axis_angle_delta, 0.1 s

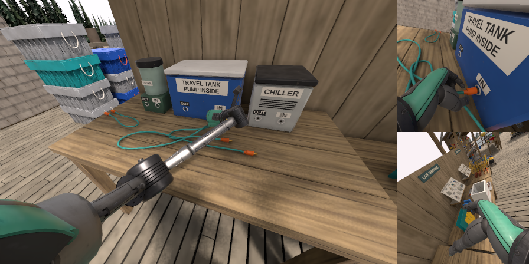R 330 -397 529, 92 -1 -39, -5 -100 -7, 96, tips 15 -12 123, 21 106 124, 4 106 125, -13 107 122, -28 104 102. L 719 152 62, 76 0 -65, 0 -100 0, 11, tips 15 -31 124, 15 -69 126, 6 -45 64, -10 -43 56, -22 -42 51. Base. Head 20 30. Camera 156 31 425, 73 30 -62, 34 -94 -6

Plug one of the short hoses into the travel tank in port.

right position: 0.0 0.0 0.0
left position: -0.3 0.0 0.0; rotation: -0.03 -1.00 0.00 2.7; gripper: 1.0; thumb: 0.0 0.2 0.1; index: 0.0 0.2 0.0; middle: 0.0 0.1 0.5; ring: 0.0 0.2 0.4; little: 0.1 0.2 0.5
